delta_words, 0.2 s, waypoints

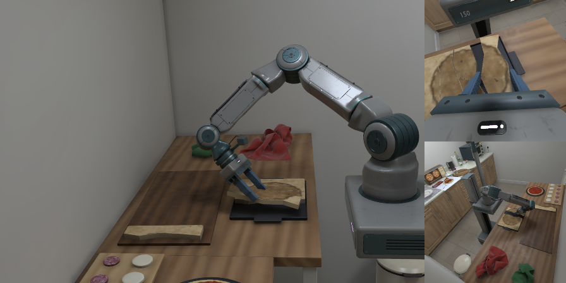R 90 646 1466, 62 73 -29, -41 -1 -91, 64. Base. Camera 707, -2 31 95, 100 7 0

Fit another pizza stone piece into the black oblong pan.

R right 9 down 7 away 1 ccw 6 close 10 B500500500
